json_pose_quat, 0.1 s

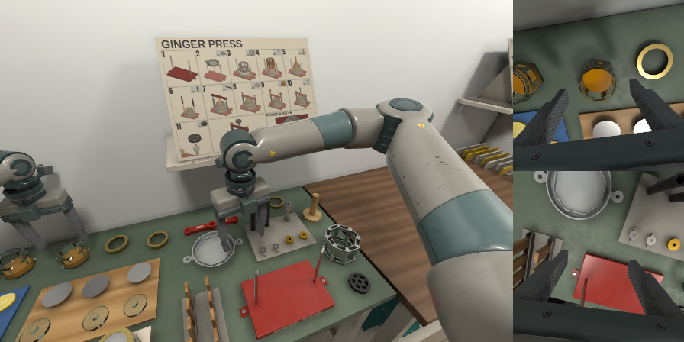R 502 -122 158, 0 0 -100, 15 -99 0, 93. L 722 375 96, 0 0 -100, 0 -100 0, 95. Base. Head -20 32. Camera 141 -29 606, 79 -28 -54, -34 -94 0
{"right": {"position": [0.502, -0.122, 0.158], "rotation": [0.001, 0.997, 0.075, 0.000], "gripper": 0.093}, "left": {"position": [0.722, 0.375, 0.096], "rotation": [0.001, -1.000, -0.001, 0.000], "gripper": 0.095}, "base": [0.000, 0.000, 0.000], "head": [-0.342, 0.566]}

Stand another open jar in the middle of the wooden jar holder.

{"right": {"rotation": [0.000, 0.997, 0.075, 0.000]}, "left": {"position": [0.722, 0.376, 0.094], "rotation": [0.001, -1.000, -0.011, 0.000]}}
